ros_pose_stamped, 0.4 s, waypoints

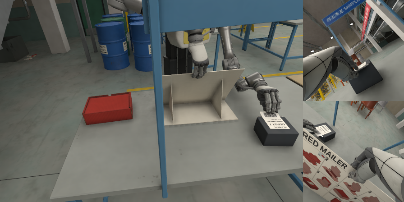R 552 -306 1054, -25 8 -97, 92 -29 -26, 0, tips 17 41 133, 25 55 135, 7 55 134, -11 55 131. L 765 -56 886, 67 -37 -64, -56 31 -77, 3, tips 17 -39 135, 25 -58 136, 7 -58 136, -11 -59 131. Base. Camera 1163 -799 1409, -78 31 -54, 41 91 -8
right_pose: {position: {x: 0.5517, y: -0.3062, z: 1.0542}, orientation: {x: -0.801, y: -0.584, z: 0.078, w: 0.105}}
right_gripper: {position: 0.0000}
right_thumb: {thumb_x: 0.0170, thumb_y: 0.0409, thumb_z: 0.1334}
right_index: {index_x: 0.0250, index_y: 0.0553, index_z: 0.1347}
right_middle: {middle_x: 0.0068, middle_y: 0.0550, middle_z: 0.1339}
right_ring: {ring_x: -0.0115, ring_y: 0.0548, ring_z: 0.1311}
left_pose: {position: {x: 0.7655, y: -0.0557, z: 0.8864}, orientation: {x: -0.461, y: 0.780, z: -0.363, w: 0.216}}
left_gripper: {position: 0.0025}
left_thumb: {thumb_x: 0.0166, thumb_y: -0.0392, thumb_z: 0.1348}
left_index: {index_x: 0.0248, index_y: -0.0580, index_z: 0.1361}
left_middle: {middle_x: 0.0065, middle_y: -0.0578, middle_z: 0.1360}
left_ring: {ring_x: -0.0112, ring_y: -0.0594, ring_z: 0.1313}
base: {forward: 0.0000, left: 0.0000, turn_left: 0.000}

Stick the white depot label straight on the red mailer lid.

right_pose: {position: {x: 0.5517, y: -0.3061, z: 1.0546}, orientation: {x: -0.801, y: -0.585, z: 0.078, w: 0.104}}
right_thumb: {thumb_x: 0.0120, thumb_y: 0.0590, thumb_z: 0.1264}
right_index: {index_x: 0.0221, index_y: 0.0423, index_z: 0.1287}
right_middle: {middle_x: 0.0061, middle_y: 0.0502, middle_z: 0.1314}
right_ring: {ring_x: -0.0115, ring_y: 0.0528, ring_z: 0.1311}
left_pose: {position: {x: 0.7657, y: -0.0559, z: 0.8914}, orientation: {x: -0.460, y: 0.780, z: -0.363, w: 0.216}}
left_gripper: {position: 0.0000}
left_thumb: {thumb_x: 0.0177, thumb_y: -0.0509, thumb_z: 0.1312}
left_index: {index_x: 0.0235, index_y: -0.0512, index_z: 0.1338}
left_middle: {middle_x: 0.0066, middle_y: -0.0532, middle_z: 0.1343}
left_ring: {ring_x: -0.0112, ring_y: -0.0519, ring_z: 0.1313}
